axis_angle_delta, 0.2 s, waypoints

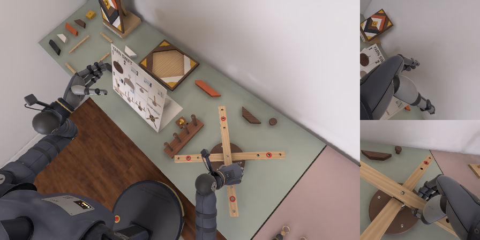R 457 -439 106, 24 13 -96, 50 -86 1, 25, tips 14 25 124, 20 66 125, 3 65 125, -12 63 122, -28 61 109. L 536 31 491, 59 -80 -9, -80 -60 3, 96, tips 15 12 123, 21 -106 124, 4 -106 125, -13 -107 122, -28 -104 102. Base. Camera 320 -431 1014, 28 28 -92, 36 -92 -17

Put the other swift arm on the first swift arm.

right position: -0.1 0.0 -0.2; rotation: 0.43 -0.90 -0.13 0.1; gripper: 1.0; thumb: 0.0 4.3 -2.0; index: 0.0 -2.5 -1.0; middle: 0.1 -1.5 -0.6; ring: 0.1 -0.7 -0.2; little: 0.0 -0.2 0.0
left position: 0.0 0.0 0.0; rotation: -0.09 1.00 0.03 0.1
